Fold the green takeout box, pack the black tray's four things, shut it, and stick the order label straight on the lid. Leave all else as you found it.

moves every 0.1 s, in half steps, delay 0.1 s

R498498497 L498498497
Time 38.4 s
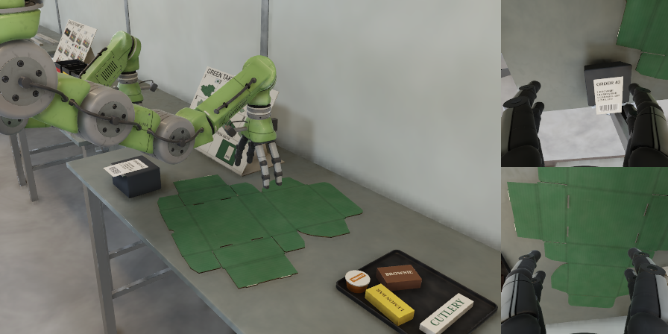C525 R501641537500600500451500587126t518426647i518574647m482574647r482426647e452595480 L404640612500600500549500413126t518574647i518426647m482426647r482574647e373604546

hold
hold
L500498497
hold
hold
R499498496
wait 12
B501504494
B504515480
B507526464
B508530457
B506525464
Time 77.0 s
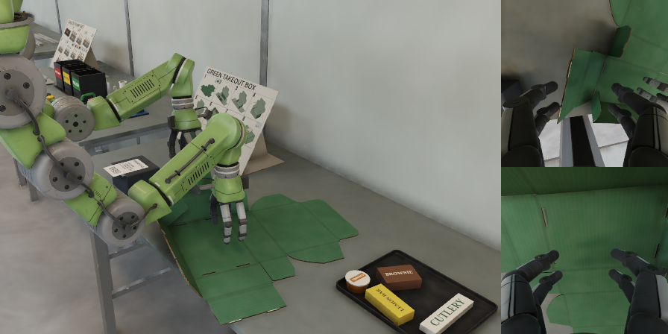C525 R483666508501600500466500594071t518457644i518545645m482545646r482458644e428630460 L454647564509597480560478423080t518548647i518452646m482452647r482548647e384607539

R497474492500510497500t500504495i500489487m500488486r500507490 L498498494501492502500
R499470491499510498500t500505493i500496493m500496493r500504493 L501500494501492502500
R497472490499508498500t500504494i500497495m500497494r500502497e500482500 L501500494500490503500e502490499
R497480492500506500500i500499498 L501498492501486504500
R497488492502508499500t500502497 L502498489502478506500
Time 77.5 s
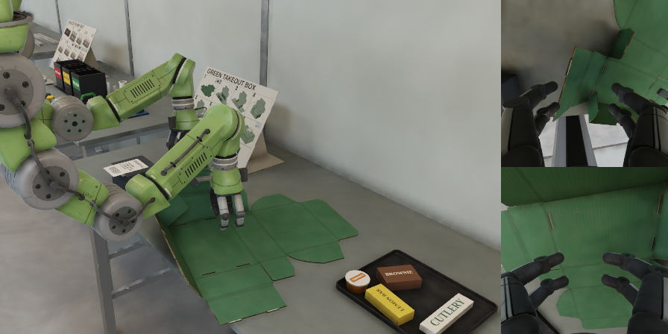C525 R482660507503600500473501596051t518465635i518532631m482532632r482469631e427627460 L454646563508598480567480428080t518548647i518452646m482452647r482548647e384606538

R486490473501528494500t500503496 L507498483503460510500
R474484450502554489500t500504496i500499500m500499500r500501500 L512498479504442512500
R467488435504566488500t500507500i500489497m500489497r500511497 L513498474505434514500
R466494431506568488500t500500501i500501500m500500501r500499500 L515498472505432514500
R467502433508570487500t500500499i500502501m500502501r500497501 L516498474506432513500e513490491
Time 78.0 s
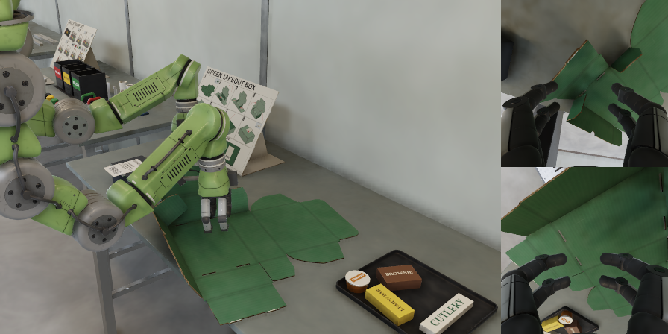C525 R477657496510600500511499599039t518471632i518526629m482526629r482474629e420627452 L457646559506599486593490464080t518548647i518452646m482452647r482548647e386608537

R468504434508570487500 L517500476505430511500e509484489
R468504434509568489500 L516500474507430510500e512492489
R468504434511568487500i500501500 L516500474506430508500
R468508434514568488500 L515500472507430507500
R468514437514566488500 L518502473506430505500
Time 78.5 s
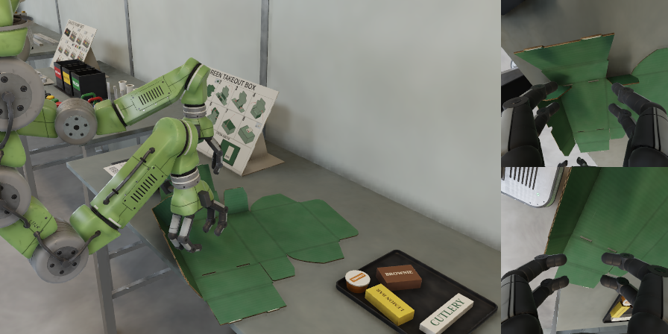C525 R470658479522598500567485573045t518469630i518531631m482531631r482469631e405635439 L461647552502600494596499526080t518548647i518452646m482452647r482548647e389607534

R472532446512556489500 L518506470506430505500
R478546459510544493500 L518506470505430504500
R488552476507526495500 L520510469504430502500
R493552490503512498500 L519512467501430502500
R496548498 L519516465500430500500e512496489
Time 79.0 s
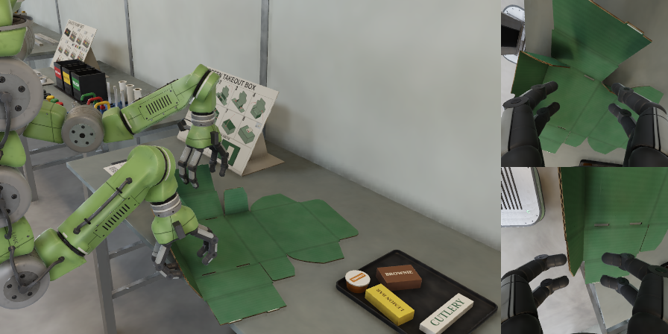C525 R465668468528596499588474541045t518469630i518531631m482531631r482469631e391640428 L467649545500600500561500579080t518548647i518452646m482452647r482548647e394611531

R497544500 L521516463500430500500
R497526500 L519518462500430500500
L519518462500430500500
L521522463502430499500
Re499480498 L521528463500430497500
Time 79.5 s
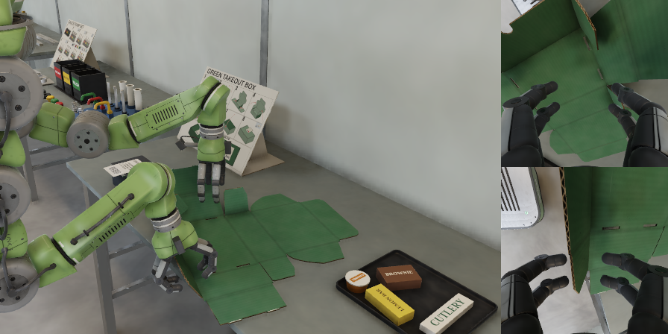C525 R464675468528596499588474540045t518469630i518531631m482531631r482469631e388640426 L472654535499600500502500600080t518548647i518452646m482452647r482548647e399613528

Re499480498 L517546468499440498500
Re499480498 L513566476499452498500
Re499480498 L505578487500472500500
L501580494
L497570500
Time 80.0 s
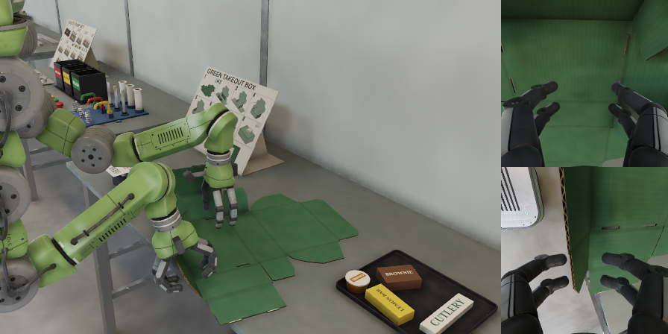C525 R464675468528596499588474540045t518469630i518531631m482531631r482469631e387640426 L476669529499600500461499592080t518548647i518452646m482452647r482548647e402622526

L497558500
L498544501
L497534502
L494528502
R503502500
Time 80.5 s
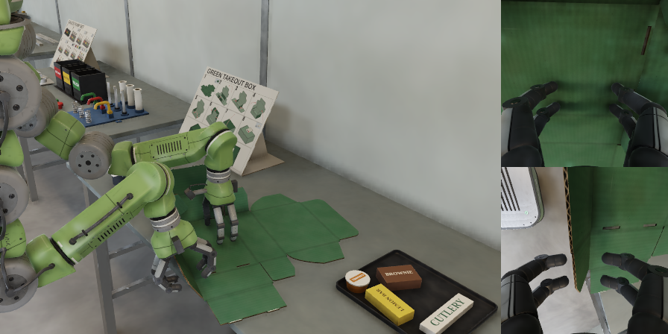C525 R464675468529596499588474540045t518469630i518531631m482531631r482469631e387640426 L477679528501600500461500592080t518548647i518452646m482452646r482549646e400626526

Li500500501
Lm500499501
hold
Lr500498502
R502502503 Lm500498501
R506502505 Li500499501
Li500499502
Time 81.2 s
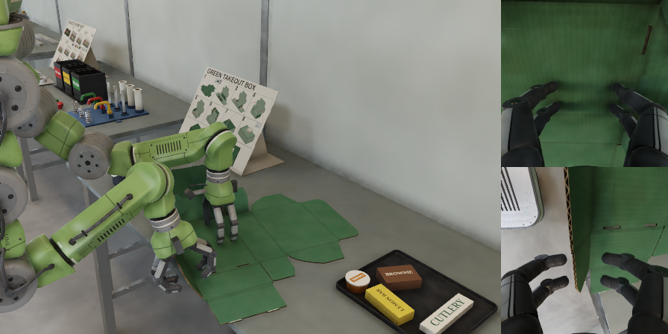C525 R464675468529596499588474540045t518469630i518531631m482531631r482469631e388640426 L477679528501600500461500592080t518548646i518452646m482453646r482549646e400626526

Lr500497502
hold
hold
R532502500498496501500 L494534502m500497500
R557502501498492501500 L494538502
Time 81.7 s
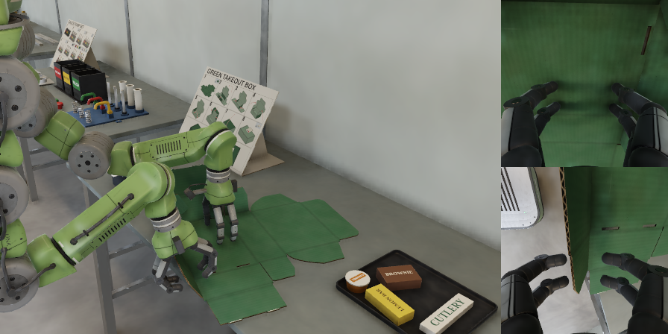C525 R465675468529596499588474540045t518469630i518531631m482531631r482469631e388640426 L477679528501600500461501592080t518548647i518452647m482453647r482549646e400626526

R555502508500482500500
R535502515500470500500 Li500498501r500496502
R524502520500464500500
R522500524500462500500
R520500525501464502500r500501500 Lm500499500
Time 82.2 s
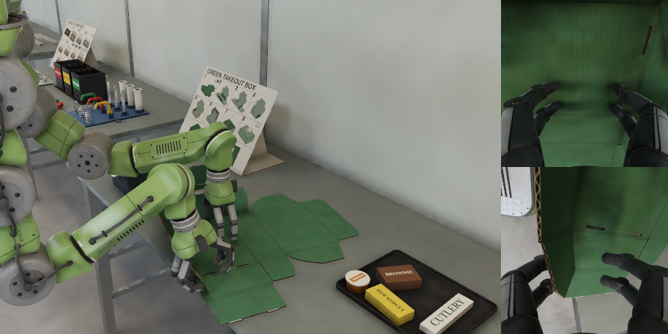C525 R475675471528596506576474559046t518469630i518531631m482531631r482468631e395641431 L477679528502600500461500592079t518548647i518453646m482451647r482549646e400626526

R518502526501464502500 Lr500495502
R517502527501464502500 Li500497502
R514502527502464503500 L493538505
R511502529502464503500 Lr500494502
R509502530502464506500
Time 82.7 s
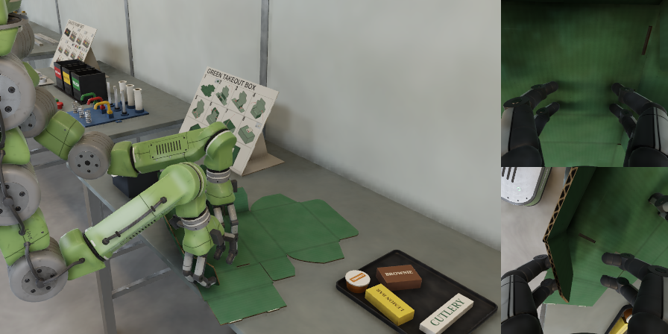C525 R477675477523596516553474581046t518468630i518531631m482531631r482469631e399641434 L477679528502600500461501592079t518548647i518453646m482451647r482549646e400626526

R508502531502464506500
R506502533502464506500 Li500496501r500494502
R500504532502466506500 Lm500500501
R499502533502466506500t501501501 Lm500501500
R496504532502464506500 Lm500501500r500494502
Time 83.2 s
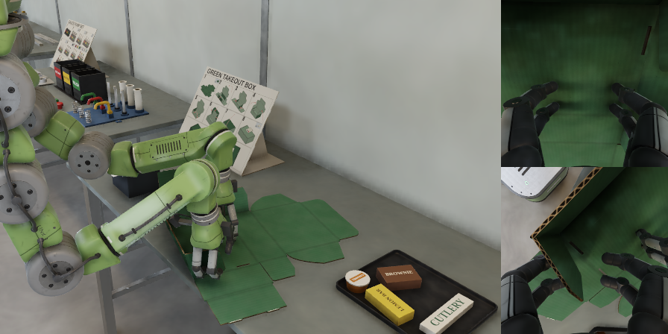C525 R477675485512597523525475593046t518468630i518531631m482531631r482469631e406640437 L477679528501600500461500592080t518548647i518452646m482451647r482549646e400626526

R495502531502464506500t501502500 Lr500493502
R491502529501464504500 Li500496502
R489502530501464504500
R486502529501466504500
R482504527501466504500t500502499
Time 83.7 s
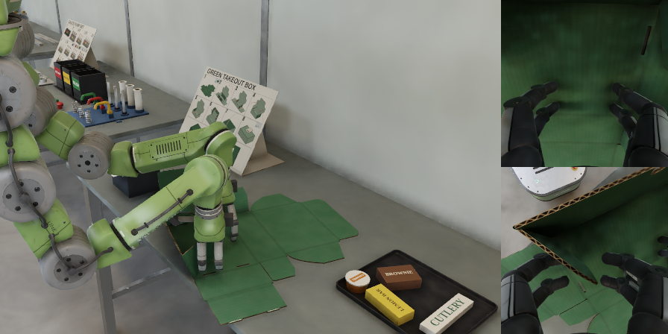C525 R474675493500597526494474596046t519469631i518531631m482531631r482469631e411639440 L477679528501600500461500592080t518548647i518452646m482451647r482549646e400626526

R477504526500464503500
R472502527498466501500 Lr500493502
R462502529500474500500t499501500
R453504531501484502500
R469504522501492502500
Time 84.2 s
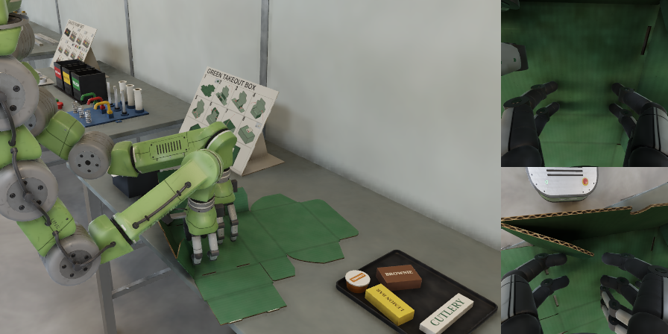C525 R464675499492597524468474591045t519470630i518531631m482531631r482469631e411639442 L477679528501600500461500592080t518548647i518452647m482451647r482549646e400626526

R495502506
R530502486498500501500t499500500 Li500496501r500493502
R553504467496500501500
R554506452492500499500
R542506441489500495500t500499500
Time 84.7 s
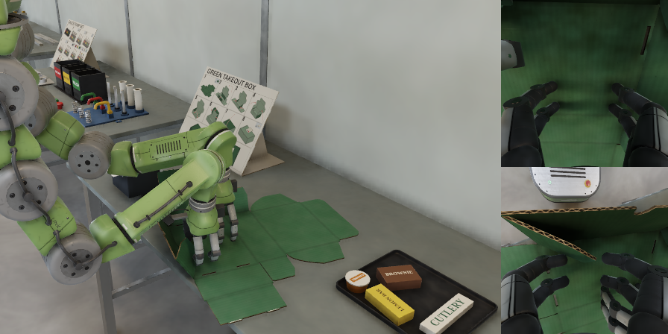C525 R468675496491597523465476591044t518470630i518531631m482531631r482469631e412639443 L477679528501600500461500592080t518548647i518451647m482451647r482548646e400626526

R524506434488500496500
R513502435488500496500t501499500
R508486460 Li500497501
R505470487
R506462501
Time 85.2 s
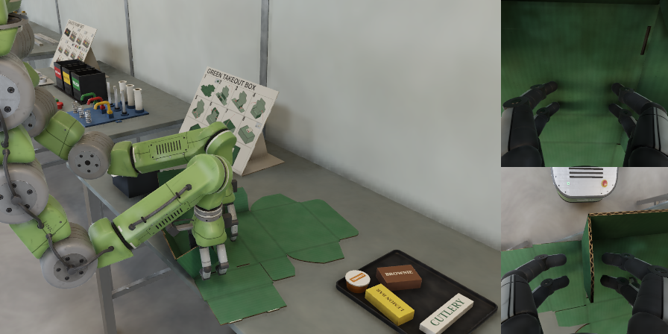C525 R472673482495599515465484592046t518469630i518531631m482531631r482469631e411638440 L477679528501600500461500592080t518548647i518452646m482452647r482548646e400626526

R505458504
R512454504 Lm500501500
R534446503
R563448507
R591472507500498500500e568448523 Li500497502e493510500
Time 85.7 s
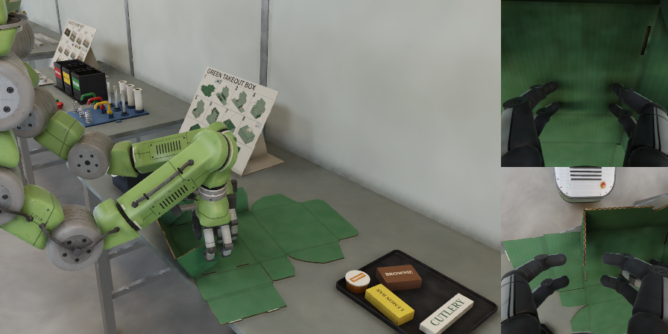C525 R476660482494599515465484592046t518469630i518531631m482531631r482469631e415630442 L477679528502600500461500592080t518548647i518452646m482452647r482548647e400626526

R606498508e577460526
R613510508500498500500e582468523
R615516510e584472522
R612520509500498497500e583476520 Le493510500
R601532507
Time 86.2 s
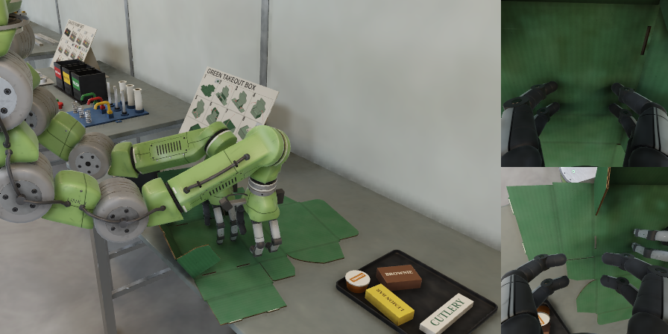C525 R502660484493599514463484592046t518469630i518531631m482531631r482469631e436618448 L477679528501600500461500592080t518548647i518452647m482452647r482548647e400626526

R576554507500498497500
R549576507 Lm500499500
R523586505
R509582506
R502564506
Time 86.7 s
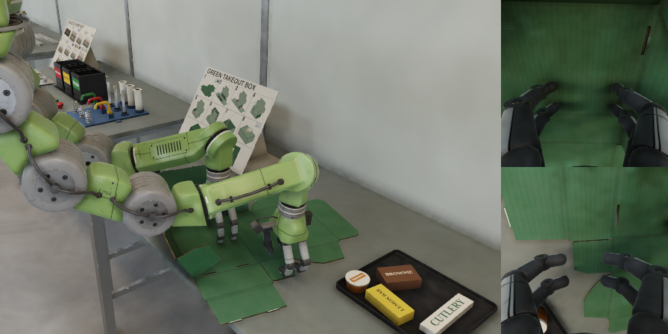C525 R515676485493599514462484591046t518469630i518531631m482531631r482469631e448617451 L477679528501600500461500592080t518548647i518452647m482452647r482548647e400626526

R502542506
hold
R504508502
hold
hold
